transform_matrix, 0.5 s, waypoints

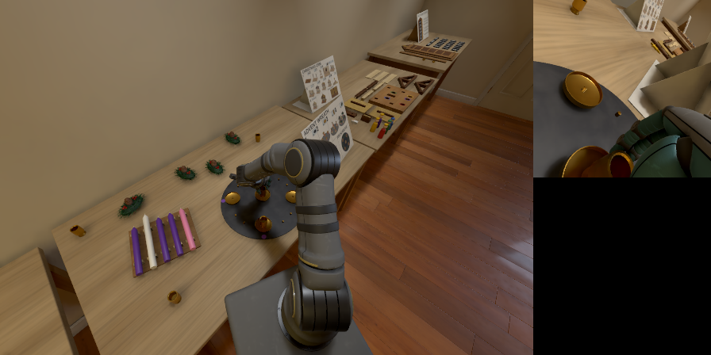R 527 -60 84, 1 1 -100, 52 -85 0, 24, tips 13 20 104, 18 56 105, 4 56 105. Base. Head -22 48. Camera 13 130 766, 62 -25 -74, -37 -93 0
matrix: 0.852 0.523 0.007 0.527 0.523 -0.852 0.009 -0.060 0.011 -0.004 -1.000 0.084; gripper: 0.024; thumb: 0.013 0.020 0.104; index: 0.018 0.056 0.105; middle: 0.004 0.056 0.105
base: 0.000 0.000 0.000
head: -0.383 0.837

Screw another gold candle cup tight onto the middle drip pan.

matrix: 0.824 -0.567 -0.004 0.526 -0.567 -0.824 0.000 -0.058 -0.003 0.003 -1.000 0.084; gripper: 0.010; thumb: 0.014 0.026 0.102; index: 0.018 0.053 0.104; middle: 0.003 0.055 0.105
